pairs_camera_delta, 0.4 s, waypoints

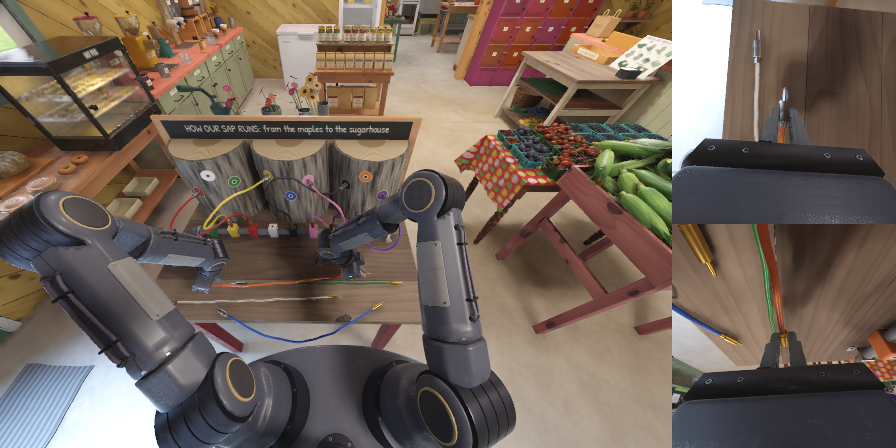R 90 174 795, 47 53 70, -6 -77 63, 12. L -451 206 770, -50 54 67, 3 -77 64, 14. Base. Head 0 50. Camera 772, 0 -64 -77

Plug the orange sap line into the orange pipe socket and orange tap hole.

R: position x=-6 y=-9 z=-79 rotation rx=+5.4 ry=-5.8 rz=+13.1 grip=-12 | L: position x=+9 y=-15 z=-78 rotation rx=+0.1 ry=+9.6 rz=+11.3 grip=-14 | base forward=+0 left=+0 turn_left=+0.0
